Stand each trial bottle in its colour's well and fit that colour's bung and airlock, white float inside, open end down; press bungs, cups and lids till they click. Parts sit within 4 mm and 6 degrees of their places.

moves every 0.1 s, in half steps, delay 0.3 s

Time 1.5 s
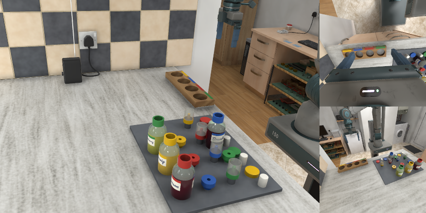C528 R576591565500600500535500406110e636515502

hold
R494500498
R473498486503500499500
R437496463505500498500
R396496431508498496500
R362500395511498498500e439516475
R337508353511496498500e429524467
R330516310510496502500e423530456
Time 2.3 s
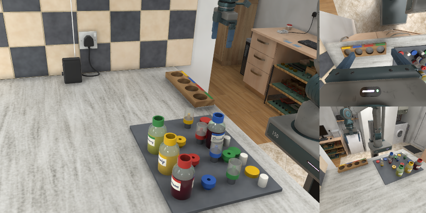C528 R568590560501600502535502406110e633516501

R334528265507496503500e419538444
R357536231502498505500e423544433
R390544211498500506500e429548426
R427546210493500506500e440550426
R462544225490502505500e452548429
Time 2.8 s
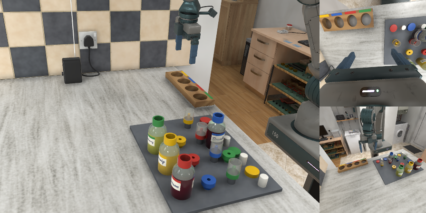C528 R528594514502599511537509408110e615522491

R490538259487502501500e464544437
R509530305487504501500e475536448
R515522358489504500500e484528462
R513512415492502499500
R505506463
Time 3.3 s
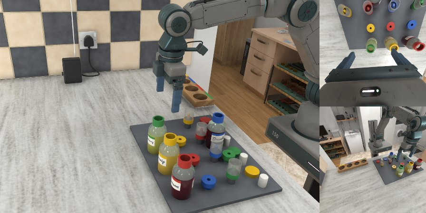C528 R515605446500600504536504407110e600535473

hold
hold
hold
hold
R503510499500500500460
R505524498500500500460
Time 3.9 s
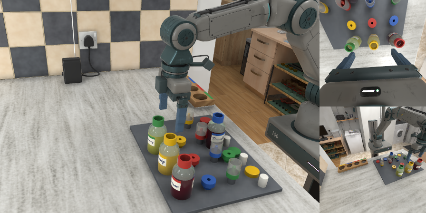C528 R517608431500600500534500406110e597540467

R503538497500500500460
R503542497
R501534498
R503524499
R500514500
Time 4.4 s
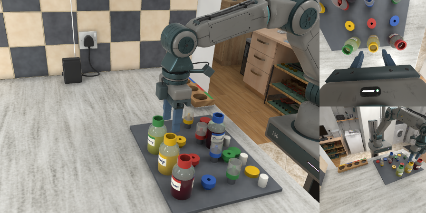C528 R518613430500600500534500406055e597540467

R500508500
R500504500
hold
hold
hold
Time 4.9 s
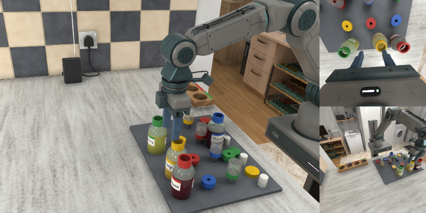C528 R518618430500600500534500406055e597540466

R507500492
R516504485
R524516475
R525528473
R517532478
R508526490
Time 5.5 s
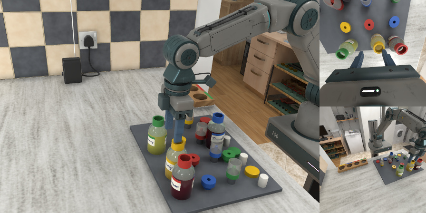C528 R520618428500600500534500406055e598540466

R503516499
R500510500
hold
hold
hold
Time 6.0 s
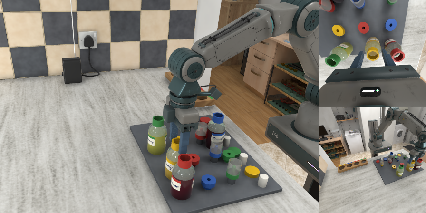C528 R524625424500600500534500406055e598540463

hold
R500500500500500500460
R500500500500500500460
R502500501500500500460
hold
R502490501
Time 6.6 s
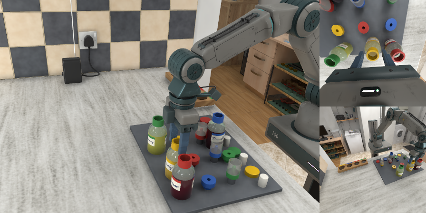C528 R523625424500600500534500406040e598540463

R499474502
R499446502
R499418502
R502402507
R502408518
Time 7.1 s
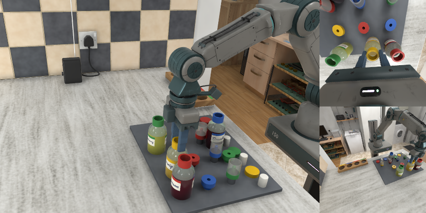C528 R524623424500600500534500406035e599540464

R503430544
R503454578
R506472603
R507482614
R506488615
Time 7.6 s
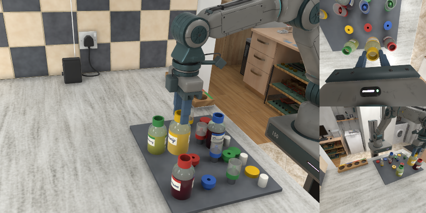C528 R524603428500600500535500406035e602535467

R506490615
R506490615
R508490616
R508494616
R508496616
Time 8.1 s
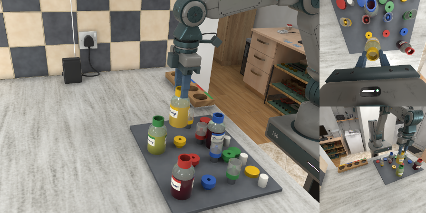C528 R525599456500600500534500406035e609527480

R506496615
R506496615500498500500
R506498615
R507500618
R508502616
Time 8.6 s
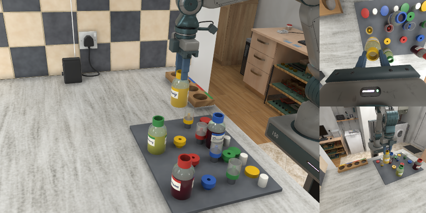C528 R526598486500600500534500406035e613523490

R506504615
R506504615
R506506615
R507508614
R507510614
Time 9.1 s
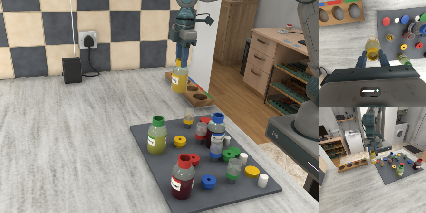C528 R528598516500600499535499406035e613523499

R506510615
R506510615
R507512614503498499500
R507514614
R507516614
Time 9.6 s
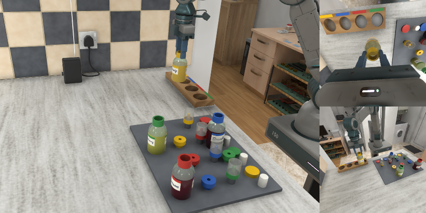C528 R529601545500600499535499406035e608527509

R508518614
R507518614
R507520612
R506522605
R505524589
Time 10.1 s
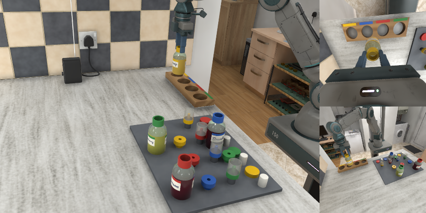C528 R531605574500600500536500407035e602535523

R503522565
R503522537
R502518518
R500512504
R500506500
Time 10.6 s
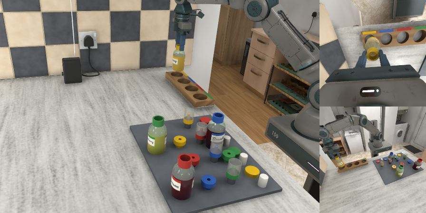C528 R532612599500600500536500407035e596547538

hold
hold
hold
hold
R498514499
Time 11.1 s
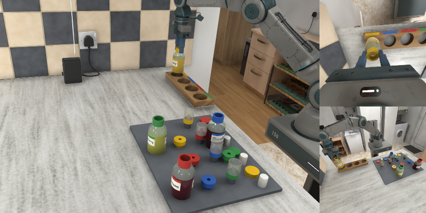C528 R532615601500600500536500407035e596549540

R496530499
R496542499
R498540499
R501530498
R500516500
R500506500
hold
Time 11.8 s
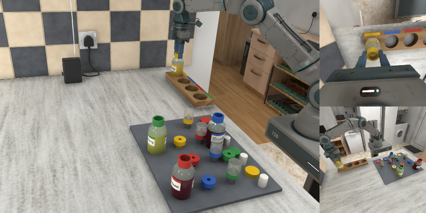C528 R531623601500600500536500407035e594551540

hold
hold
R500498500500500500519
hold
hold
R503502499
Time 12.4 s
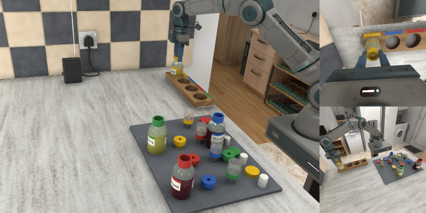C528 R531625601500600500536500407035e594551541

hold
hold
hold
R500482500
R501464498
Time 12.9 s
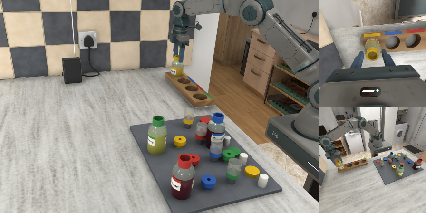C528 R531625601500600500536500407054e594551541

R501446492
R504442478500498500500
R509452448500494500500
R516470416500492500500
R520484394500488500500
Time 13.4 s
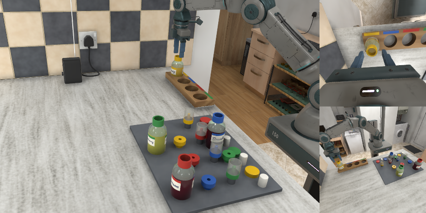C528 R531618600500600500536500407054e595550540

R521492388498486499500
R521498388498482499500
R521502388500482500500
R521502386500480500500
R521500386500480500500
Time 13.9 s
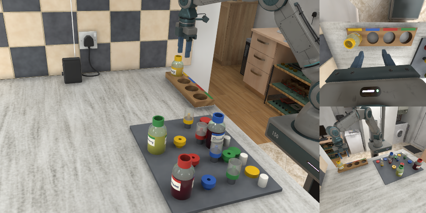C528 R536612577500600500545500411054e603535526

R521500388498480499500
R521502388498480499500
R521502388499478497500
R519502387501476498500
R521502388500478500500
